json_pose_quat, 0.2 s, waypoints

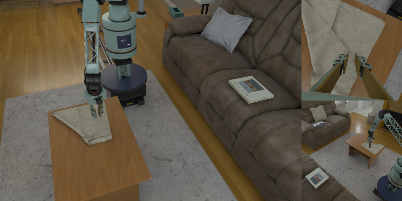R 734 -386 511, -12 -4 -99, -24 97 -1, 24. Base. Camera 1946 -478 1688, -69 28 -67, 36 93 1
{"arm": {"position": [0.734, -0.386, 0.511], "rotation": [0.061, 0.120, -0.991, 0.011], "gripper": 0.024}, "base": [0.000, 0.000, 0.000]}

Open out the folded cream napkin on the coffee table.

{"arm": {"position": [0.734, -0.389, 0.494], "rotation": [0.061, 0.124, -0.990, 0.010]}}
